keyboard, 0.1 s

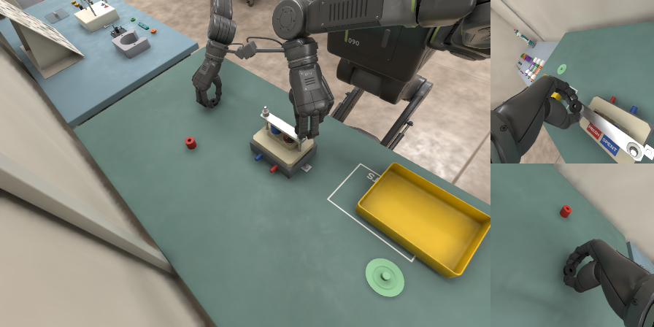R -186 590 658, 0 100 0, -72 0 -69, 22, tips 14 27 124, 23 63 125, 6 64 125, -11 43 56, -22 42 51. L 74 458 392, 0 100 0, -23 0 97, 22, tips 13 -28 124, 24 -65 125, 6 -64 125, -10 -40 59, -21 -40 53. Base. Camera 606, -11 83 55, 99 13 0

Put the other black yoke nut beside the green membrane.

R> x15 L> q11 x15
